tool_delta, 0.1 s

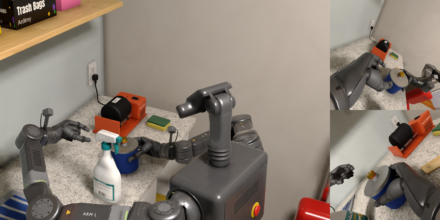R -102 874 1262, -92 19 -35, -35 4 94, 96, tips 13 -12 123, 20 102 125, 3 103 126, -13 102 122, -28 95 107. L -242 777 1216, 89 41 19, 21 1 -98, 33, tips 15 -14 124, 15 -79 125, 7 -44 74, -10 -40 66, -21 -39 60. Base. Camera 1831, 3 48 88, 100 -5 0

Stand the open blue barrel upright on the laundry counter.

R498498497500506497489t502532504i501485503m501489500r502492501l500500500 L500500500t500500500i499500500m500500500r500500500l500500500 B500500500
